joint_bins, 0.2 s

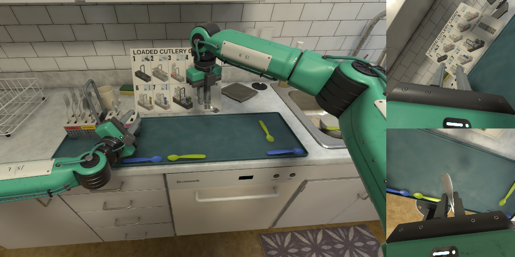R joints 98 18 -88 71 -85 97 26, 693 -72 1094, 0 -1 -100, 45 -89 0, 13. L joints 78 56 -98 131 -23 -62 -142, 608 161 1090, 96 -27 1, -12 -45 -89, 25. Torso joints 647. Base. Head -3 41. Camera 140 -4 1446, 75 -4 -66, -6 -100 0

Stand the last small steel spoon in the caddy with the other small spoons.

129 106 130 116 128 127 123 19 140 127 115 131 122 138 105 57 128 128 128 128 128 128
